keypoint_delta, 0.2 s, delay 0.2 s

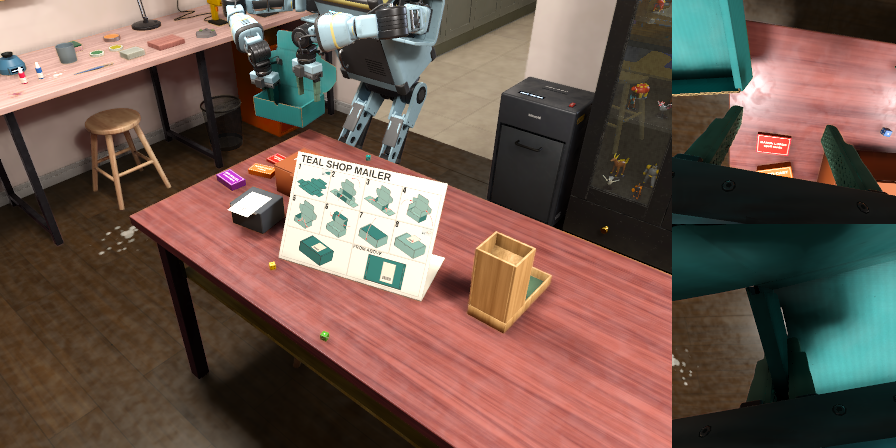R -297 920 2166, 8 99 12, 84 0 -54, 9. L -124 802 1925, 0 100 0, 66 0 -75, 79. Base. Camera 1006, -2 58 82, 100 3 0

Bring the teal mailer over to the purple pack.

R499500500509500495494500504 L500500500 B500476533
